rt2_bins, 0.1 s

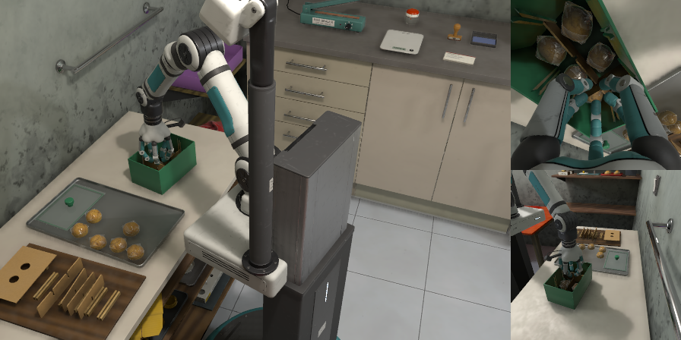R 591 -131 93, 0 2 -100, -6 100 2, 28, tips 0 -22 147, 21 -6 147, 13 18 147, -13 18 147, -21 -7 147. Base. Camera -548 920 1223, 45 -65 -62, -82 -57 0

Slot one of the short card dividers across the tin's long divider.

0 128 128 128 128 128 128 221 128 129 127 126 129 126 126 126 126 129 126 126 130 129 126 128 128 128
